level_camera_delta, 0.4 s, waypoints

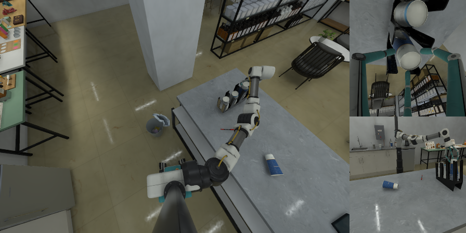R 654 826 737, 16 89 42, -35 -35 87, 72, tips 0 -42 200, 37 21 200, -37 21 199. Base. Head -9 63. Camera 2040, -1 89 45, 100 1 0

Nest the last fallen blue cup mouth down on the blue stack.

R510430440500500500499t500500500i500500500m500500500 B500500500 E500499
